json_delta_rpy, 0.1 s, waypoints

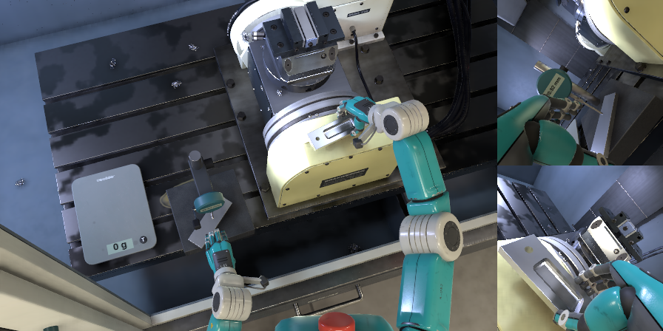R 496 -226 267, 2 16 -99, 97 23 6, 32, tips 10 9 82, 12 51 83, 3 51 82, -9 50 81, -18 47 72. L 359 70 110, 36 -3 -93, -93 4 -36, 62, tips 10 5 82, 14 -66 83, 3 -67 82, -8 -68 80, -19 -67 69. Camera 108 91 1200, 36 -11 -93, -28 -96 0

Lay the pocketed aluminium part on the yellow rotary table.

{"right": {"position": {"x": 19.0, "y": -24.3, "z": -8.7}, "rotation": {"roll": 0.1, "pitch": 0.2, "yaw": -11.8}, "grip": 0.28, "thumb": {"thumb_x": 2.5, "thumb_y": 38.0, "thumb_z": -17.0}, "index": {"index_x": 1.2, "index_y": -20.9, "index_z": -6.3}, "middle": {"middle_x": 0.6, "middle_y": -10.7, "middle_z": -3.1}, "ring": {"ring_x": 1.0, "ring_y": -5.5, "ring_z": -0.8}}, "left": {"position": {"x": 28.4, "y": 14.2, "z": -36.1}, "rotation": {"roll": -9.2, "pitch": 8.0, "yaw": 20.7}, "grip": 0.97, "thumb": {"thumb_x": 0.1, "thumb_y": 0.8, "thumb_z": -0.2}, "index": {"index_x": 0.1, "index_y": -1.2, "index_z": -0.8}, "middle": {"middle_x": 0.0, "middle_y": 0.0, "middle_z": -0.2}, "ring": {"ring_x": -0.1, "ring_y": -0.2, "ring_z": -0.4}, "little": {"little_x": 0.0, "little_y": -0.2, "little_z": 0.3}}}
